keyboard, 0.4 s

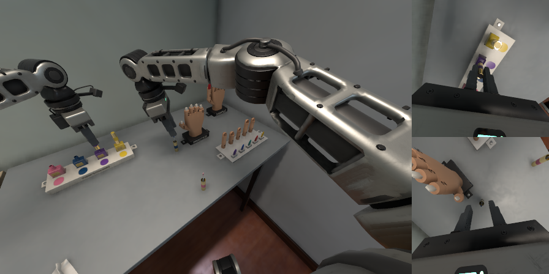R -116 290 383, 25 97 5, 18 0 -98, 38. L -378 306 340, 0 100 0, 79 0 -62, 13. Base. Head -16 41. Camera 401, 0 65 76, 100 0 0

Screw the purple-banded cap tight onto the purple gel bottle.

L> f4 x13
